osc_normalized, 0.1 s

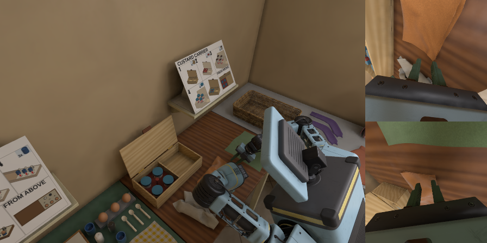R 504 -157 47, 43 34 -84, -87 -9 -48, 26. L 476 90 48, 44 23 -86, -87 -12 -48, 26. Base. Camera 132 733 1141, 51 -57 -65, -74 -67 0

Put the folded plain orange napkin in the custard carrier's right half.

[0.010, -0.003, 0.019, 0.001, 0.026, -0.054, 0.50, -0.009, -0.009, 0.019, -0.030, 0.011, 0.040, 0.49, 0.000, 0.000, 0.000]
